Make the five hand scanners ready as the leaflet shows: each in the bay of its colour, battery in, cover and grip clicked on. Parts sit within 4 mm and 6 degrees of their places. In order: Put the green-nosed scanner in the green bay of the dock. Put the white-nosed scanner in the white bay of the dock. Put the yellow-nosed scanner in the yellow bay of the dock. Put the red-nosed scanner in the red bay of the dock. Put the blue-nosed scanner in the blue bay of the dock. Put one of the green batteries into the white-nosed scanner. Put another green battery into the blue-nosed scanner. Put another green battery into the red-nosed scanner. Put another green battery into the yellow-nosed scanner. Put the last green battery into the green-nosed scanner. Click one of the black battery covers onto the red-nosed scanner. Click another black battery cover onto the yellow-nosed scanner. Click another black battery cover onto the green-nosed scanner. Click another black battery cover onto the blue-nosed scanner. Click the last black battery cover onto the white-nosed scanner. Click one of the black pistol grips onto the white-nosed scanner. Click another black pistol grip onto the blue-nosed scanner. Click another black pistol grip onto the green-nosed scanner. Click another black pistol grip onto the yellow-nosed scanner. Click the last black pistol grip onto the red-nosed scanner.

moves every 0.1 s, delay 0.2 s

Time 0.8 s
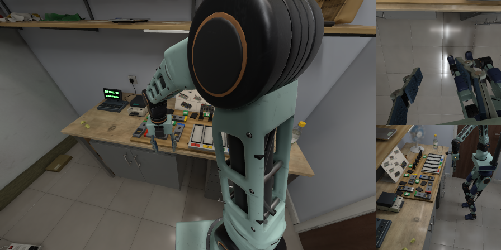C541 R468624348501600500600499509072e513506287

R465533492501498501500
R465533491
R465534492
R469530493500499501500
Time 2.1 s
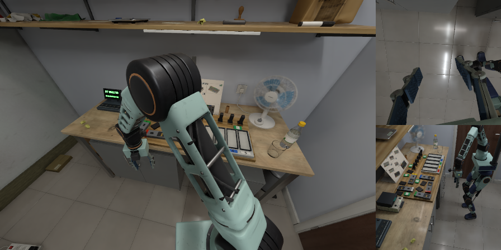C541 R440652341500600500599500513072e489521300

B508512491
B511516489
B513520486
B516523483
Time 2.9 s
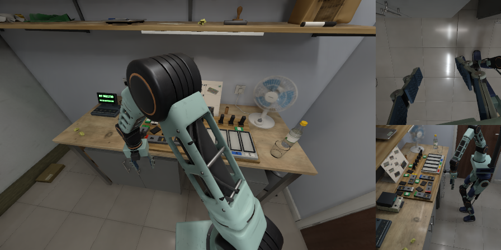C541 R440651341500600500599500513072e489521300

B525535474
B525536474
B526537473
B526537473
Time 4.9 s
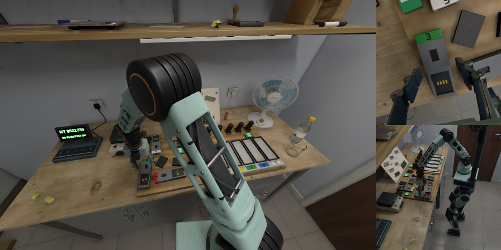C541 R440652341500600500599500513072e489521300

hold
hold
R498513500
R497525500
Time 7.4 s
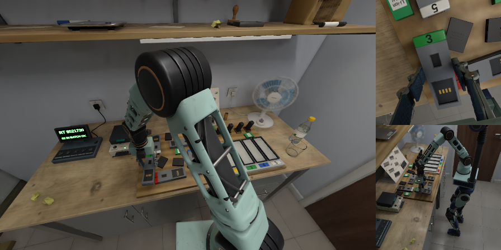C541 R449649344500600501599500514057e494518300

R552498513500499500500
R554498513
R553498513500499499500
R552498513
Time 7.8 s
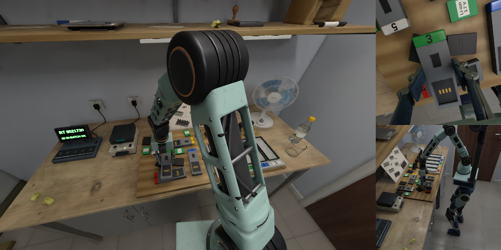C541 R471648349499600501599500515057e506513301

R554499513
R552498512500499500500
R552498513
R553498513
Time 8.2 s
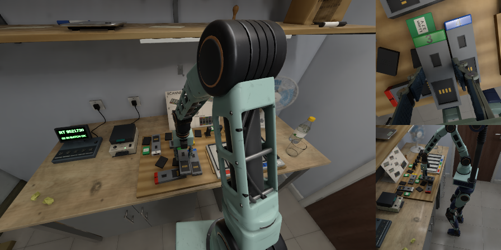C541 R495648355500600500599500516057e517511301

R552499513
R553499513500499499500
R554499513
R552499513
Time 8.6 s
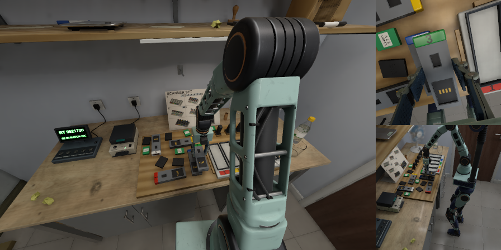C541 R518647361499600500599501517057e526511303

R552499513
R552500513500499499500
R552500513
R553499513
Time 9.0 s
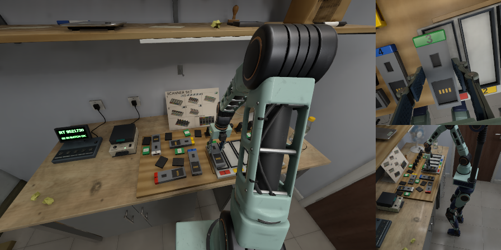C541 R541647367500600500598500518057e535513306

R554499513501499500500
R554500513
R548502512
R539504510
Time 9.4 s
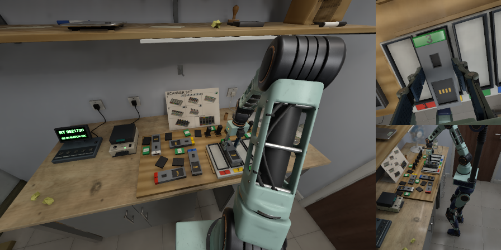C541 R565647372500600500598500520057e546517311

R524504506
R510501503
hold
R499499500500499499500
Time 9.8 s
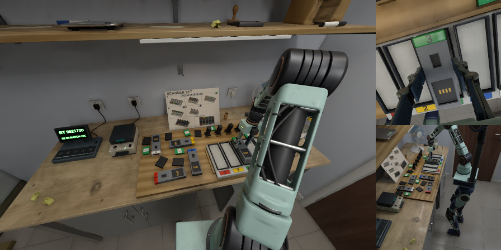C541 R582649376499600500598501520057e554522315

hold
R500500500500500500500
R501500499
R501502497499500499500
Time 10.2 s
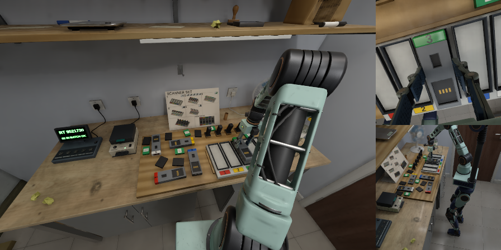C541 R582648377500600501598500521057e554522315

R501504497
R500505498
R500506499499500500500
R500508500
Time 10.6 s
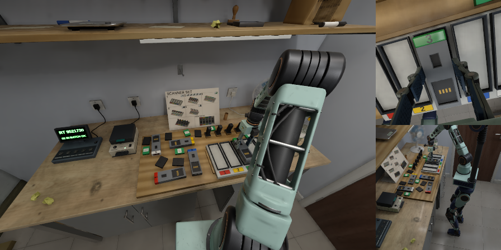C541 R582650376501600500598499521057e554522315

R500508500
R500506500
R500504499500500500510
hold
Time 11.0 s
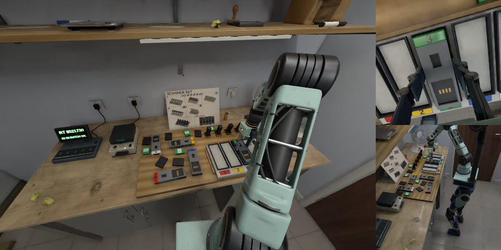C541 R583653376501600499598499521057e554524317

hold
hold
hold
hold
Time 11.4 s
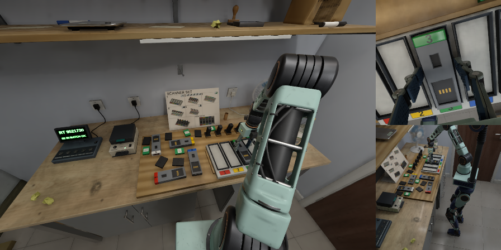C541 R583654376501600499598499521067e555524317

R500490501
R497482501500500500505
R481482502
R463488504
R450495506
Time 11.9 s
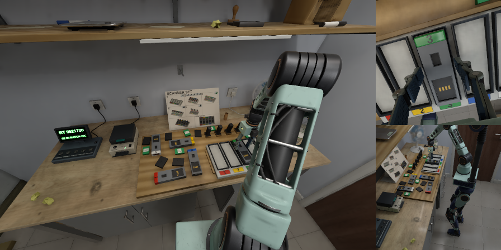C541 R582650376501600499598499521069e553523316

R445499508
R444502507
R445502507
R444503507
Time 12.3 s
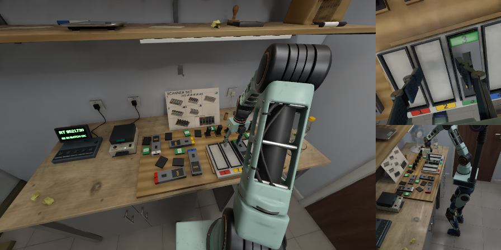C541 R563647378501600499598499520072e544519315

R445503507
R445503507
R445503507
R445503507
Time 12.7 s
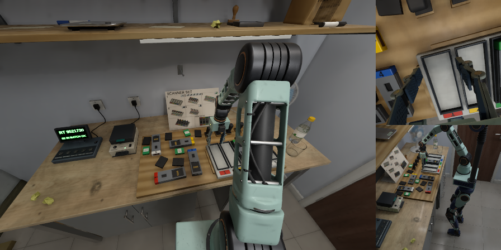C541 R538648381502600499598499520072e533519316

R445503508
R445503507501500501500
R445503507
R444503507
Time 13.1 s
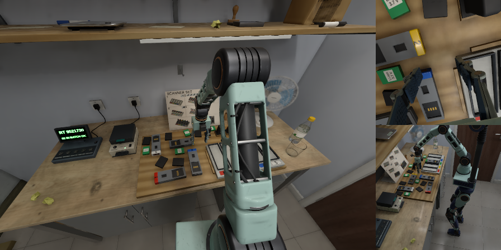C541 R513649384502600499598499520072e522522319

R444503507
R445503507
R445503507
R445503507
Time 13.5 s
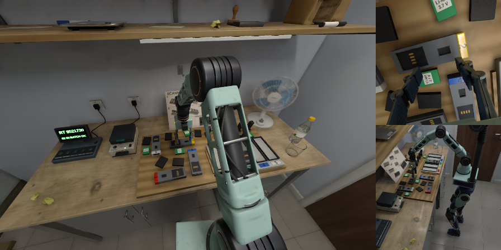C541 R489651387501600500598499520072e511527322

R444503508
R444503507
R447503507
R454504506
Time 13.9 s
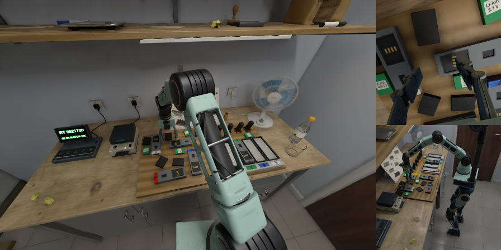C541 R465652390501600500598499520072e498535325

R466505505
R482503503
R494501501
hold
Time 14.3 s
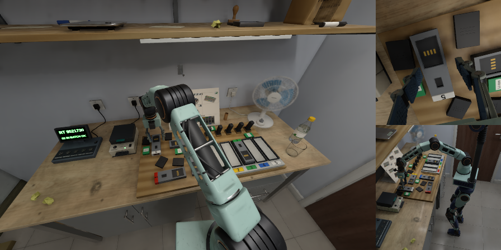C541 R445654393501600500598499520072e488546327

hold
R500500500
R500502500
R501509501
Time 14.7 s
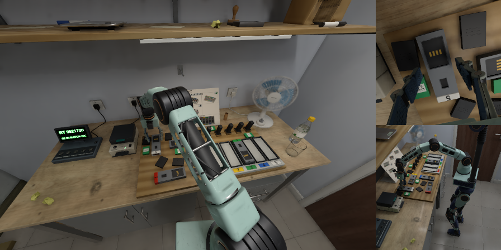C541 R443654393501600500598499520072e487547327

R501516501501499501500
R501514501
R501508500500500500474
R500503500
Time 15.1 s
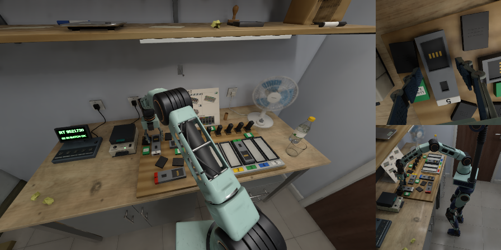C541 R443658393500600501598500521072e487548328

hold
hold
hold
hold
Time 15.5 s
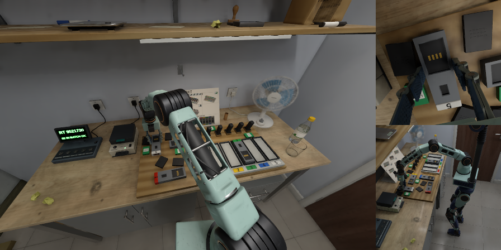C541 R443660393500600500598500521057e487549328

R500498500
R500489500
R503479500500501500500
R517476498500508500500
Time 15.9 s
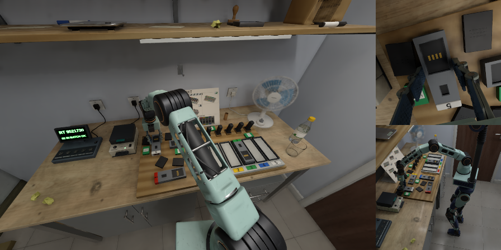C541 R443660393500600500598500521057e487549328

R534479497500517500500
R546486495500523500500
R550492495499525500500
R553495495499526500500
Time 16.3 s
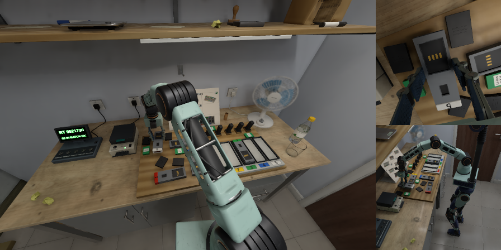C541 R451651393500600501600500508057e491540325

R553496495499527500500
R553496494499527500500
R554496495500527499500
R554496495500527499500
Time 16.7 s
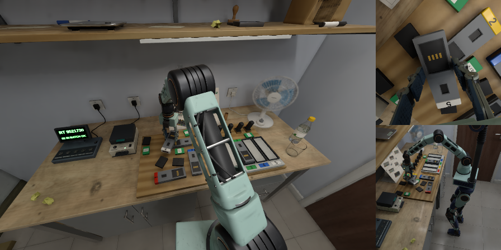C541 R473648390499600501595501469057e500530321

R554496495499527499500
R553496495499526500500
R553496495500527500500
R554496495500527500500
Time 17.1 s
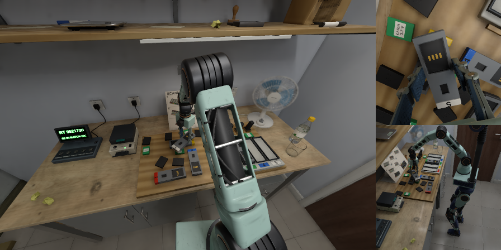C541 R497647388500600501574500433057e508524318

R554496495499527499500
R554497495499527499500
R553497495500526500500
R554496494500527500500
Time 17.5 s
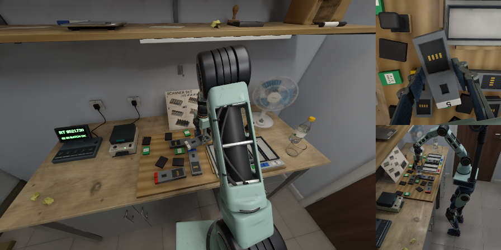C541 R521645386500600500541500409057e515521317

R554496495500527500500
R553497495500527499500
R553498495500526499500
R554498495500526500500
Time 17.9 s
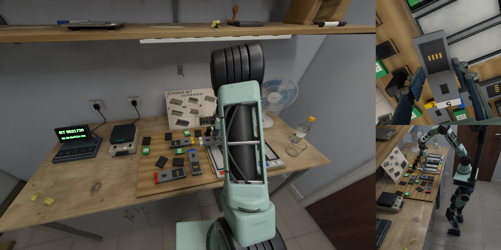C541 R544644384500600500501500400057e522521317

R554499495500526500500
R553500495500527500500
R553500495501527499500
R553500495501526499500
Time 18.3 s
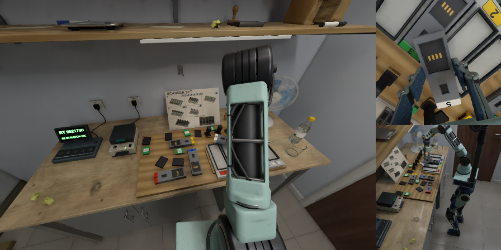C541 R568643382500600500462500408057e529523320

R553499495500526500500
R553500495500527500500
R555501495500527500500
R554505495501527500500
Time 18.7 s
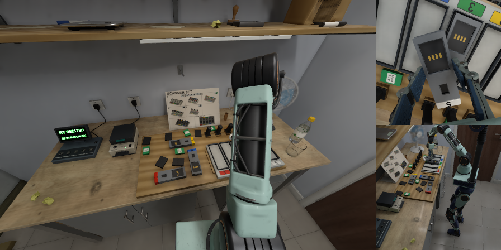C541 R591643380500600500428500431057e538528325

R552509495501526499500
R542511496500521499500
R531510497500515499500
R517506498501508499500
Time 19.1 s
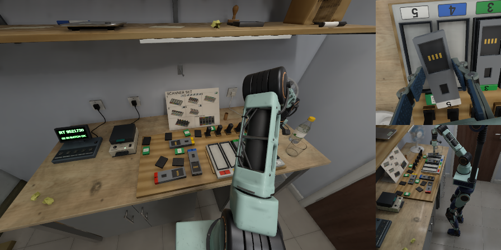C541 R615646377500600501406500465057e550537331

hold
R499499500500500500500
hold
hold
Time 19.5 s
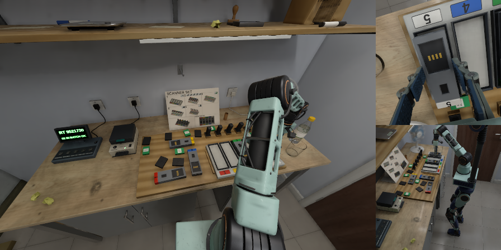C541 R623649376501600501402501480057e555542333

R500504498501500500500
R500508497502500501500
R500510498
R500509499
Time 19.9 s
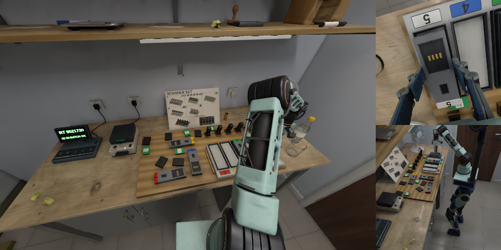C541 R623649376500600501402501479057e556542333

R499507500
R500505500500500500510
R500504500
hold
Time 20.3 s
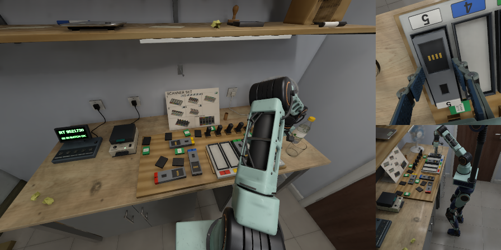C541 R623653376500600503402500479057e557543333

hold
hold
hold
R500491500
